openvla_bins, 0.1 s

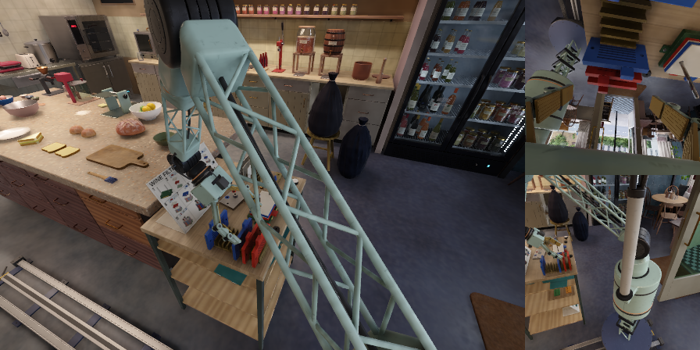R -48 184 847, 66 72 22, 38 -56 73, 176. Base. Head -16 37. Camera 1666, 0 -80 -60

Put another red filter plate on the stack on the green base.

128 130 129 128 128 128 255 128 128 128 128 128
